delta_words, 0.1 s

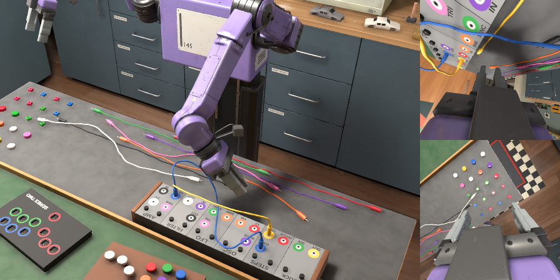R -557 714 1465, -34 90 -26, -60 0 80, 94. L 76 879 921, 60 77 -22, 18 13 97, 20. Base. Camera 972, 0 62 79, 100 0 0

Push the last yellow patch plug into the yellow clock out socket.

R right 0 L left 1 down 32 tipaway 3 cw 7 tipright 9 B500500500
